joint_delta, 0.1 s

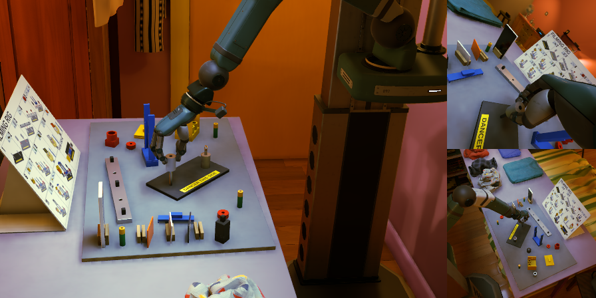R joints 76 50 98 -5 0, 223 -598 103, 0 -1 -100, 25 -97 1, 19, tips 16 29 124, 21 64 125, 5 62 125. Torso joints 715. Base. Camera 1675 -648 885, -88 11 -46, 11 99 4

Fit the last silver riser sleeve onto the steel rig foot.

R500505498497500485t500510497i500495499m500496498 B500500500
